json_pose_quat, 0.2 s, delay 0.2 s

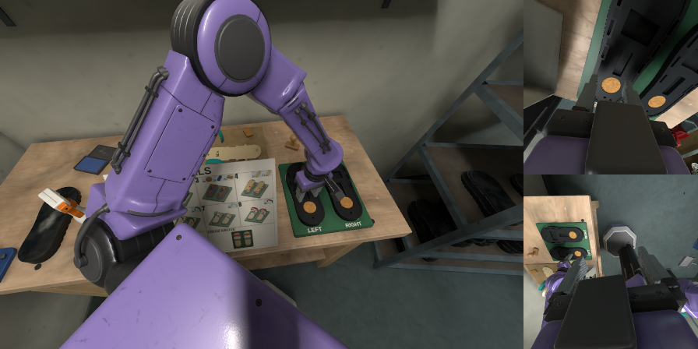R 419 -261 449, 0 1 -100, -62 -78 0, 94. L 455 90 78, 0 0 -100, 81 -58 0, 46. Base. Head 34 55. Camera 109 39 649, 47 32 -82, 56 -83 0
{"right": {"position": [0.419, -0.261, 0.449], "rotation": [0.003, -0.944, 0.329, 0.001], "gripper": 0.094}, "left": {"position": [0.455, 0.090, 0.078], "rotation": [0.002, 0.889, 0.458, 0.000], "gripper": 0.046}, "base": [0.000, 0.000, 0.000], "head": [0.594, 0.965]}

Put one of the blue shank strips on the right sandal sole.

{"right": {"position": [0.420, -0.260, 0.449], "rotation": [0.002, -0.944, 0.329, 0.001]}, "left": {"position": [0.496, 0.199, 0.091], "rotation": [-0.001, 0.847, 0.532, -0.001], "gripper": 0.034}, "head": [0.593, 0.963]}
